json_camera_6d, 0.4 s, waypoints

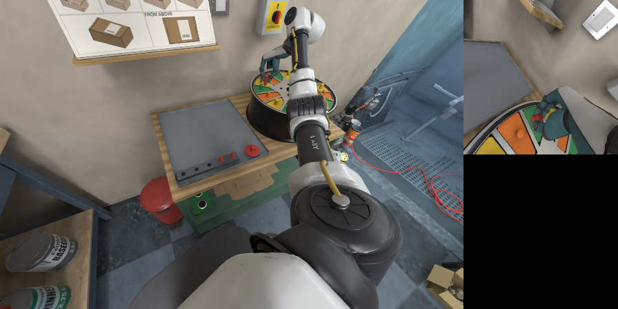R 158 -344 696, -5 60 80, -76 -54 36, 8, tips 15 34 124, 23 58 125, 6 58 126, -10 43 56, -22 41 51. Base. Head -40 49. Camera 1371, 6 -60 -80
{"arm": {"position": [0.158, -0.344, 0.696], "rotation": [-0.644, 0.588, -0.490, -0.763, -0.539, 0.357], "gripper": 0.008, "thumb": [0.015, 0.034, 0.124], "index": [0.023, 0.058, 0.125], "middle": [0.006, 0.058, 0.126], "ring": [-0.010, 0.043, 0.056], "little": [-0.022, 0.041, 0.051]}, "base": [0.000, 0.000, 0.000], "head": [-0.690, 0.851]}

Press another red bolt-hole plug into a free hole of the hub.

{"arm": {"position": [0.157, -0.345, 0.697], "rotation": [-0.650, 0.583, -0.488, -0.758, -0.543, 0.362], "gripper": 0.000, "thumb": [0.017, 0.044, 0.121], "index": [0.022, 0.052, 0.123], "middle": [0.006, 0.054, 0.124], "ring": [-0.010, 0.043, 0.056], "little": [-0.021, 0.042, 0.051]}, "base": [-0.019, -0.069, 0.003], "head": [-0.689, 0.851]}
